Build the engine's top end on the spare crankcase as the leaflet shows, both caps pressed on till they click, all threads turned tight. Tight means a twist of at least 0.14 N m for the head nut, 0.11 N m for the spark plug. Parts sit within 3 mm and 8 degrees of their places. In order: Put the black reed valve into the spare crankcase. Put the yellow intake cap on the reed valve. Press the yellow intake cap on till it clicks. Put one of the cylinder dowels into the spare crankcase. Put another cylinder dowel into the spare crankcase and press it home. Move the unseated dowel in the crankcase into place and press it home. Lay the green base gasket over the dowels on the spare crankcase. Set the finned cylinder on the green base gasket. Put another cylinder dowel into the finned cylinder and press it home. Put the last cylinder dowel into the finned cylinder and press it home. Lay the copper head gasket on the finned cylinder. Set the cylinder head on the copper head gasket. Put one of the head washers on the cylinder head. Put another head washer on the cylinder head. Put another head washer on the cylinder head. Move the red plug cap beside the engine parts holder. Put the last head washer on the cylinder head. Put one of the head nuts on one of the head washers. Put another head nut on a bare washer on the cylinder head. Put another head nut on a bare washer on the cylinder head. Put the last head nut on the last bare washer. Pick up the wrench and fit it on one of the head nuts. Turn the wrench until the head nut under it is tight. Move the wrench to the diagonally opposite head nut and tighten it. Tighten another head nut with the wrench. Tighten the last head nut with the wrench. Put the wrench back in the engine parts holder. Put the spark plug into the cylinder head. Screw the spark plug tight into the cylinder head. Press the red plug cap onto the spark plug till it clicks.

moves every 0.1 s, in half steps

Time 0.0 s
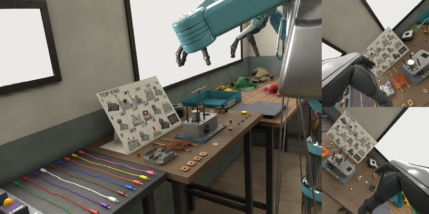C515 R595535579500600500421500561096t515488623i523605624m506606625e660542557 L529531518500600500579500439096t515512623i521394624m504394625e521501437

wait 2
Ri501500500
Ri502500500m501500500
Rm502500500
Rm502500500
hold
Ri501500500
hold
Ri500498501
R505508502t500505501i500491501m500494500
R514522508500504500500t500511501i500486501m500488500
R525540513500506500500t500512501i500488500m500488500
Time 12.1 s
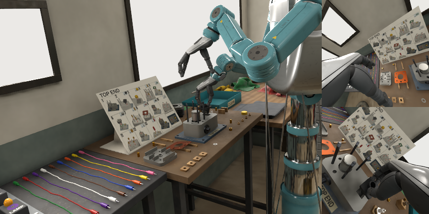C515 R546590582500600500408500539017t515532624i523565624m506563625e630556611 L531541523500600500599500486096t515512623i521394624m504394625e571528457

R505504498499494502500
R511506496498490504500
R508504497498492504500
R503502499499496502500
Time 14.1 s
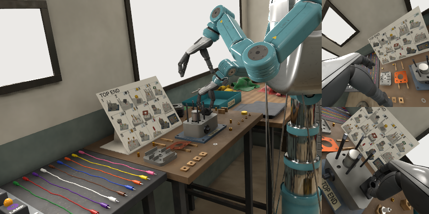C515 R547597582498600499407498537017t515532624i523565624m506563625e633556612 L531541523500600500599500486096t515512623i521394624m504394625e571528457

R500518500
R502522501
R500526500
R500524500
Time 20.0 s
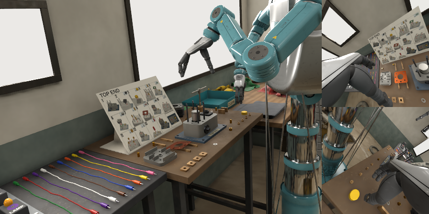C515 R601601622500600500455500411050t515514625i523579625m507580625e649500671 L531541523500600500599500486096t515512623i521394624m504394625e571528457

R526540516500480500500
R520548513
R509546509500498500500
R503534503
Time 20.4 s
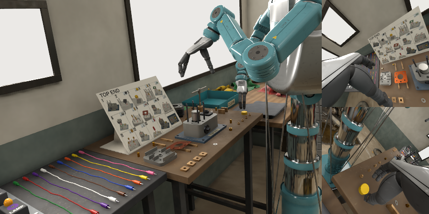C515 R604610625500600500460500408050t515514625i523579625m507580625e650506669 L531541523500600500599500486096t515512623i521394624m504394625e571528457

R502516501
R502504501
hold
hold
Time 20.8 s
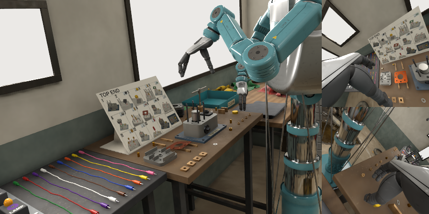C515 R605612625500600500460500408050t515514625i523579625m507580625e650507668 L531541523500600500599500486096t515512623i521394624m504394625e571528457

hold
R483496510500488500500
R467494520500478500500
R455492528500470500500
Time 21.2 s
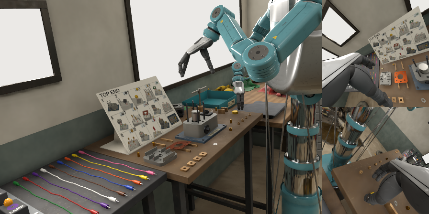C515 R600611627500600500470500405050t515514625i523579625m507580625e648509668 L531541523500600500599500486096t515512623i521394624m504394625e571528457

R455494528500468500500
R464502521500476500500
R479510513500486500500
R490508507
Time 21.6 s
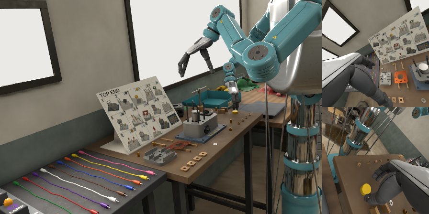C515 R594612631500600500485500401050t515514625i523579625m507580625e644513666 L531541523500600500599500486096t515512623i521394624m504394625e571528457

R497504503500498500500
R499500502
hold
hold
R503516499
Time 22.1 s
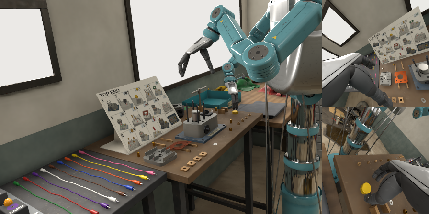C515 R594612631500600500486500401050t515514625i523579625m507580625e643514666 L531541523500600500599500486096t515512623i521394624m504394625e571528457

R503532499e489518491
R501538498
R499530502
R502520501
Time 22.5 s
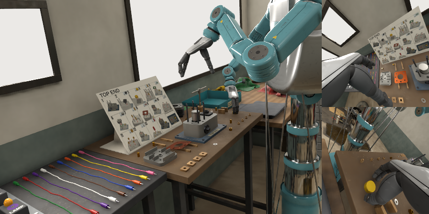C515 R594618631500600500485500401050t515514625i523579625m507580625e641518664 L531541523500600500599500486096t515512623i521394624m504394625e571528457

hold
hold
Rt500503500i500497500m500497500
Rt500505500i500495500m500495500
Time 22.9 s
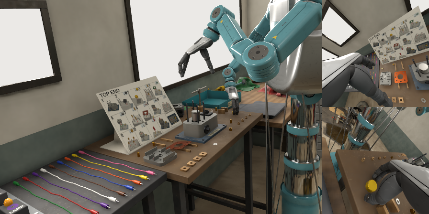C515 R594619631500600500485500401047t515516625i523578625m507578625e641519663 L531541523500600500599500486096t515512623i521394624m504394625e571528457

Rt500505500
Rt500505500i500495500m500495500
Rt500505500i500495500m500495500
Rt500504500i500495500m500495500
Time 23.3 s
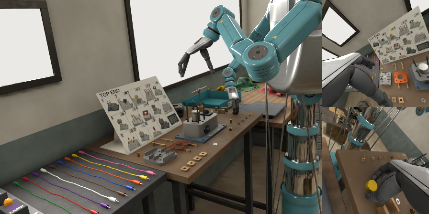C515 R594619631500600500485500401035t515521625i523571625m507572625e641519663 L531541523500600500599500486096t515512623i521394624m504394625e571528457

Rt500505500i500495500m500495500
Rt500505500i500495500m500495500
Rt500505500i500495500m500495500
Rt500501500i500499500m500495500
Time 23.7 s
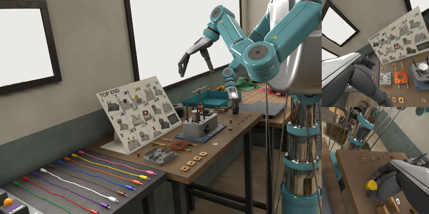C515 R594619631500600500485500401027t515524625i524567626m507566625e641519663 L531541523500600500599500486096t515512623i521394624m504394625e571528457

Rt500502500i500499500m499500500
Rt500507498i500497499m500499499
Rt501513497i500494498m500497498
Rt501514496i499493498m500495498
Rt501512497m500494498
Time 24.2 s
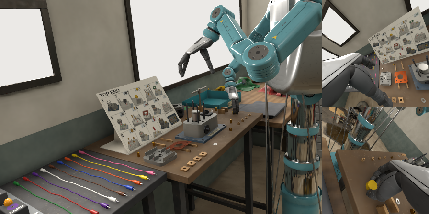C515 R594619632500600500485500401024t515527624i524566625m506566625e641519663 L531541523500600500599500486096t515512623i521394624m504394625e571528457

hold
Rt501512497i499493498
hold
Ri499492498
Rt501513497
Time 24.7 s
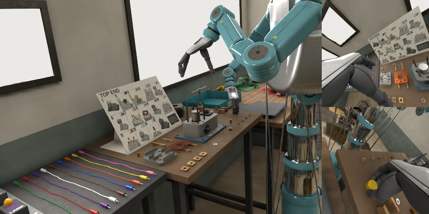C515 R594619631500600500485500401024t515527624i524566625m507566625e641519663 L531541523500600500599500486096t515512623i521394624m504394625e571528457

R500490500
R500472500
R495458496
R490450489500502500500
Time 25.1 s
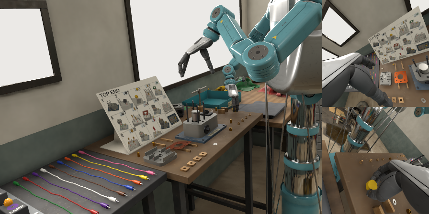C515 R594614631500600500485500401024t515527624i524566625m507566625e642515665 L531541523500600500599500486096t515512623i521394624m504394625e571528457

R476454476500508500500
R459464460500512500500
R444472443500516500500
R434472431500520500500
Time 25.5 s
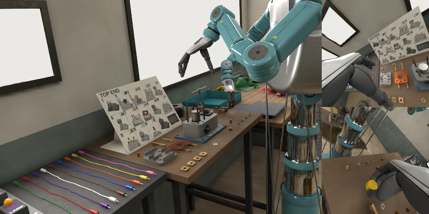C515 R586606623500600500478500403024t515527624i524566625m507566625e640513666 L531541523500600500599500486096t515512623i521394624m504394625e571528457

R429472429500522500500
R429472427498522499500
R429472427497522501500
R429470427499524502500t503513497
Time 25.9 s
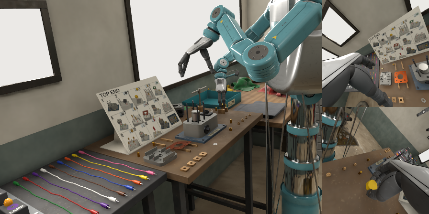C515 R571600608500600500463500407024t515527624i524566625m507566625e632518663 L531541523500600500599500486096t515512623i521394624m504394625e571528457

R431470428500524500500
R431472428500522500500e446524469
R430472430500522500500
R433474433500522500500
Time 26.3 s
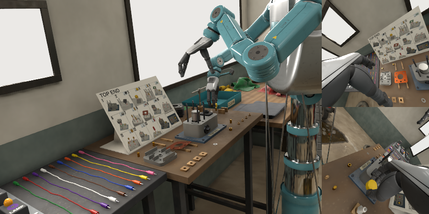C515 R557594593500600500448500414024t516527624i524566625m507565625e621523656 L531541523500600500599500486096t515512623i521394624m504394625e571528457

R441478441498520499500
R454484451497516501500
R469496467499510502500
R482512481
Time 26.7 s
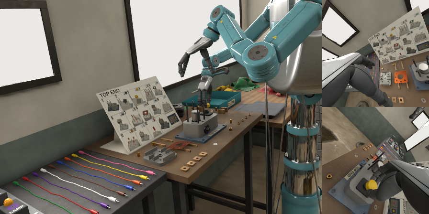C515 R547591584500600499439499421024t516527624i524566625m507565625e613528649 L531541523500600500599500486096t515512623i521394624m504394625e571528457

R492518492500502500500
R499512497t500513496
hold
hold
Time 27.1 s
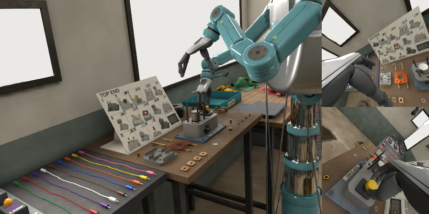C515 R545594582500600500438500421024t515527624i524566625m507565625e612529647 L531541523500600500599500486096t515512623i521394624m504394625e571528457

R500500500
hold
R503506499497500501500
R504510500
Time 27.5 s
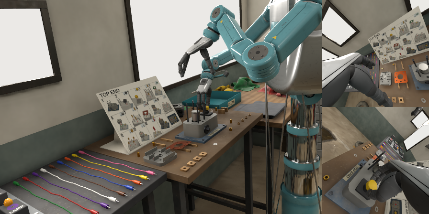C515 R546594582500600499438499421024t515527624i524566625m507565625e612529647 L531541523500600500599500486096t515512623i521394624m504394625e571528457

R504508500497500501500
hold
hold
hold
R500506500
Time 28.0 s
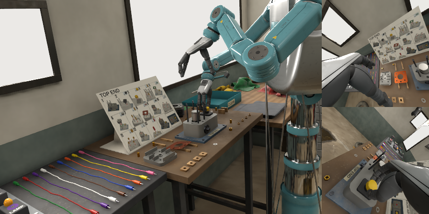C515 R546595582499600498438498421024t515527624i524566625m507565625e613530647 L531541523500600500599500486096t515512623i521394624m504394625e571528457

R500510500
R500508500
R500504500
hold
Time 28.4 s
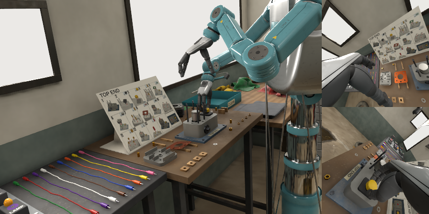C515 R546597582499600498438498421024t515527624i524566625m507565625e613530647 L531541523500600500599500486096t515512623i521394624m504394625e571528457

hold
hold
R500504500
R500508500
R500510500
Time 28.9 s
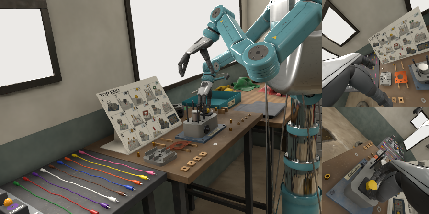C515 R546597582499600498438498421024t515527624i524566625m507565625e613531646 L531541523500600500599500486096t515512623i521394624m504394625e571528457

R500510500
hold
hold
R500500500t502513497
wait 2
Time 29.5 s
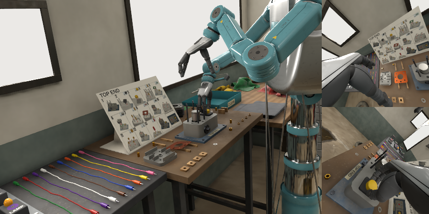C515 R546598582499600498438498421024t515527624i524566625m507565625e613531646 L531541523500600500599500486096t515512623i521394624m504394625e571528457

hold
Rt502511498i499493499
R500502500t501505499i499497499m500498499
R500504500t500499500i500501500m500501500
hold
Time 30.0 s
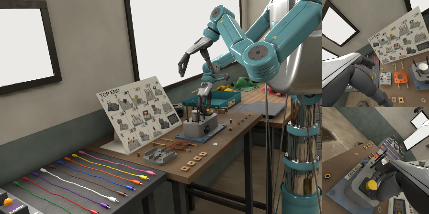C515 R546598582499600498438498421026t516525624i524567625m507566625e613531646 L531541523500600500599500486096t515512623i521394624m504394625e571528457

Rt500499500i500502500m500502500
Rt500498500i500502500m500503500
Rt500497500i500504500m500504500
Rt500497500i500503500
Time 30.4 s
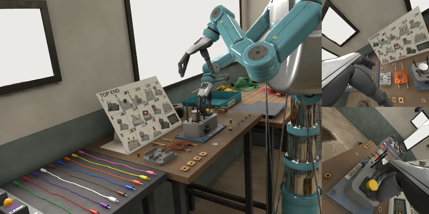C515 R546599582499600498438498421031t515523624i524570625m507569625e613531646 L531541523500600500599500486096t515512623i521394624m504394625e571528457

Rm500503500
Rt500499500i500501500
R500498500
R500488500
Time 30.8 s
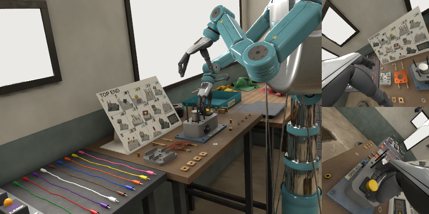C515 R546599582499600498438498421035t515522624i524572625m507572625e613531646 L531541523500600500599500486096t515512623i521394624m504394625e571528457

R500474500
R497474501503500499500
R496482500504500500500
R496492500
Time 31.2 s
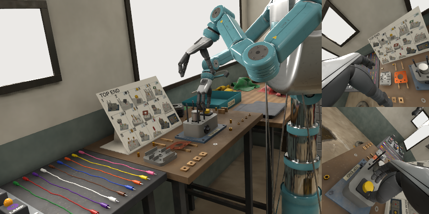C515 R545594582499600500438499421035t515522624i524572625m507572625e613530647 L531541523500600500599500486096t515512623i521394624m504394625e571528457

R498496499
R500498500501500498500
Rt500501500i500498500m500499500
Rt500505500i500495500m500496500
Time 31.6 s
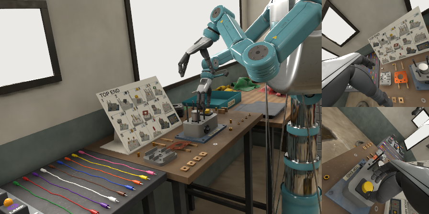C515 R545593582500600500438500421034t515522624i524571625m507571625e612529647 L531541523500600500599500486096t515512623i521394624m504394625e571528457

Ri500495500
Rt500504500i500495500m500496500
Rt500503500i500495500m500496500
Rt500503500i500495500m500496500
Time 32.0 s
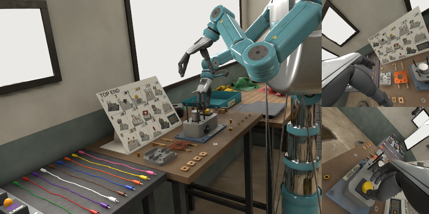C515 R545593582500600500438500421024t515527624i524565625m507567625e612529647 L531541523500600500599500486096t515512623i521394624m504394625e571528457

Rt500503500i500494500m500496500
Rt500504500i500494500m500496500
Rt500504500i500494500m500496501
Rt500504500i500494499m500496500
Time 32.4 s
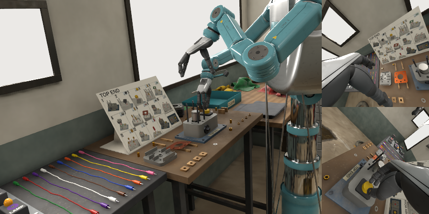C515 R545593582500600500438500421013t516531624i524557626m507561625e612529647 L531541523500600500599500486096t515512623i521394624m504394625e571528457

Rt499504500i500494500m500495500
Rt499504500i500495500m500495500
Rt500504500i499496500m500495500
Rt500504500m500495500
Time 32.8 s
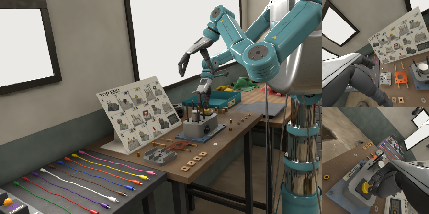C515 R545593582500600500438500421002t515536624i524551626m507555625e612529647 L531541523500600500599500486096t515512623i521394624m504394625e571528457

Rt500504500m500495500
Rt500504500m500496500
R500502500t500504500
R500506500
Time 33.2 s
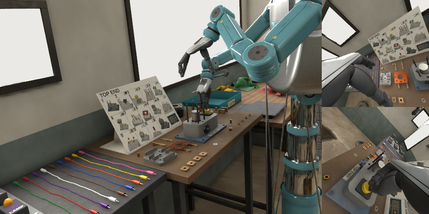C515 R545594582500600500438500421000t515540624i523551625m507551625e612529647 L531541523500600500599500486096t515512623i521394624m504394625e571528457

R501512498t501510496i499495498m499494497
R501516498t503527487i496486494m498486492
R502518501t507542473i494478488m497479486
R501524503t509546466i493475485m497477483
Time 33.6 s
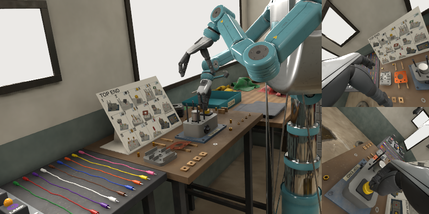C515 R545595581499600500438499421000t515545623i522549625m506547623e612530646 L532541523500600500599500486096t515512623i521394624m504394625e571528457

R500528504t509544467m497479484
R505528504
Rt509541469i493479487
Ri493480488
Rm498480485
Rt506534479i495485492m498484490
Rt506532480i495486492m498485490
Rt506532481
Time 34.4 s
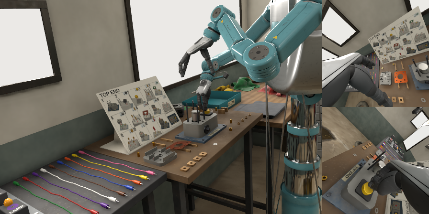C515 R544595581499600499438498421000t514547622i523545624m506547623e612530646 L532541523500600500599500486096t515512623i521394624m504394625e571528457

Rt506530482i496487493m498486491
Rt506532481 Li499500500m500505500
Rt506533480i495486492m498485490 Li497500500m500529496
Rt509542468i494479487m497479485 Li496500500m501553477
Rt506534479i495485491m498484489 Li495500500m502552460
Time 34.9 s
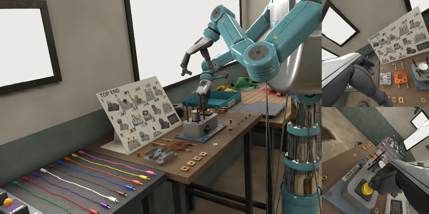C515 R544595581499600499438498421000t515548622i523545623m506547624e612530646 L532541523500600500599500486081t515512623i518395624m505437612e571528457

Rt506533479i495485492 Lm501531455
Ri496486492 Lm501511471
Rt505533478m497485490
Rt505532477i497486492
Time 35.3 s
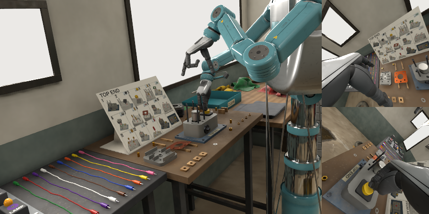C515 R545595581499600499438498421000t514548622i522546624m506547624e612531646 L532541523500600500599500486072t515512623i515395624m506456575e571528457

Rt505533476
Ri497484491
Rt508540469i496480488m496481486
Rt508541469
hold
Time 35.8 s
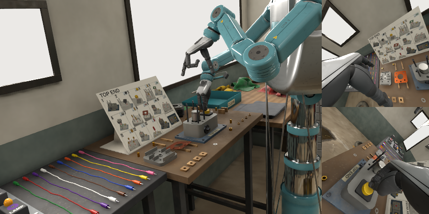C515 R544595581499600499438498421000t514547621i522545623m506547623e612531646 L532541523500600500599500486072t515512623i515395624m506456575e571528457

Rm497480486
hold
Rt509541470i494481488m497480485
R509516509t507536474i496484490m497483488 L501506507t500495502i500510502
R509498509t505530480i497488493m497486491 L510518517503504497500t500490502i500516502
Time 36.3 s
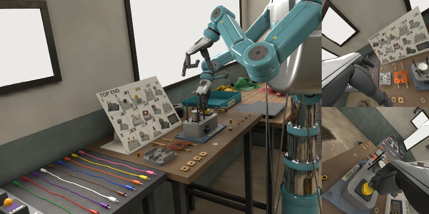C515 R545595581499600500438499421000t515548621i522546623m506547623e612530646 L532542523500600500599500486067t515510624i515400625m506456575e571529457

R509478510t502520488i499493497m498491495 L519532532508508497500t500488501i500516501
R506460516500502500500t501517490i500493498m497493497 L530544546511512496500t500488500i500511500
R509448528t499510494i501497500m495497499 L538556558513514495500t500492500i500511500
R514440548500504500500t498502497i500502501m496500501 L543566565514514493500i500512500
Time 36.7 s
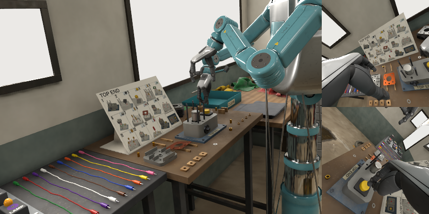C515 R547587586500600500437500422000t514551619i526546624m503546623e614527650 L539552534504600508597498477044t515496626i515417626m506456575e575534460

R520432564500504500500t499491502i501505502m501505504 L544570568516514494500t500497498i500511500
R522426573500506500500t499491502m501505503 L545570570516516494500t500492499i500512500
R525424577i501504501m501504502 L546568569516516494500t500490500i500505500
R525422577501506498500 L544568568516516494500t500489500i500506500
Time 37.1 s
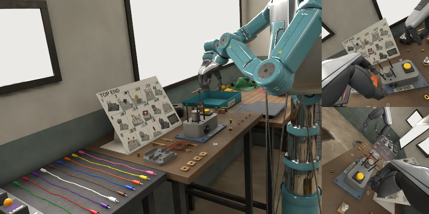C515 R552571601499600500435500424000t515547619i526548625m504548625e622516661 L548566549511598518594496466030t515488624i515429626m506457575e582542464

R524424574 L544570568516516494500t500489500i500504500e531526518
R522430569498504499500t498494501i502504501 L544570570516516494500t500489500e529522519
R518442558498504499500 L544570570516516494500t500498500i500505499
R512456542500504500500 L544570570516516494500t501482496i503520494m500500498
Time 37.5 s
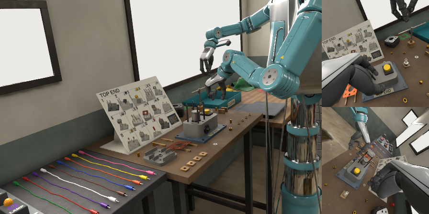C515 R556557615499600500432499427000t515546619i526548625m504548625e632503669 L558581564518595527589496455018t516478625i516434625m506456575e589547469

R508472526 L544570568516516494500t500497500i499500500m500500499
R503488512 L544568568516516494500t500491498i500505498
L542568569516516494500t499504501i498489502m500500501
Rt497495502 L542570569516516494500
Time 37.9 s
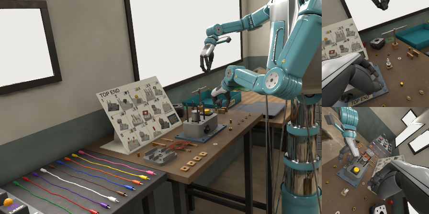C515 R557555617500600500432500427000t514544619i526548625m504550626e634500670 L568595579526590534583498444009t516471623i516437624m506456574e595551476

L538568563516514494500i499493502
Rm501500500 L529566548512510497500
Rt501515493i499496498m500492495 L519560530508506497500
Rt504532481i495486493m498483488 L509550515
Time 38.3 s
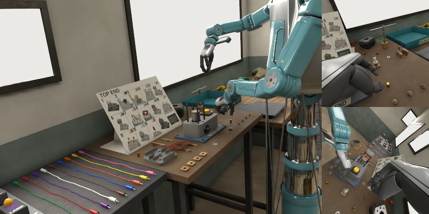C515 R557555617500600500432500427000t512545619i524545624m504550625e634500670 L574608588531587539579500438014t515474624i515433626m506456574e598552485

Rt506538473i494483490m498479485 L502534505
Rt504530480i499488493m498482488 L500516500
Rt505523485i502492495m495485491
Rt504515491i505498500m495489494
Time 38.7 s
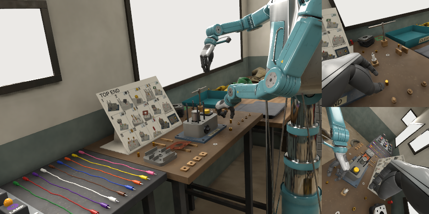C515 R557555617500600500432500427000t509548617i518542622m509552626e634500670 L574611588531587539579500438014t515474624i515433626m506456574e599552487

Rt504508494i507502501m495492496
Rt503500498i508505502m497495498 L500502500
Rt503492502i504508503m504499501 L504508506
Rt501491503m503500501 L510516513
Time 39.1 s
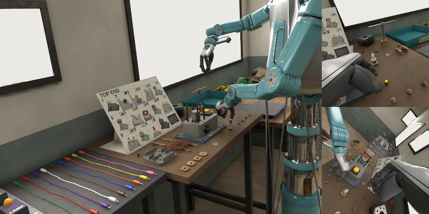C515 R557555617500600500432500427000t511544617i526547625m504552627e634500670 L574612589531587539579500438014t515474624i515433626m506456574e599552487

L512520516e500498520
Rt503513496i498495498m500491495 L512524516e495496522
Rt506533483i494483492m498482487 L507522514e494494519
Rt501489504i499503501m501502501 L507518510e495496515
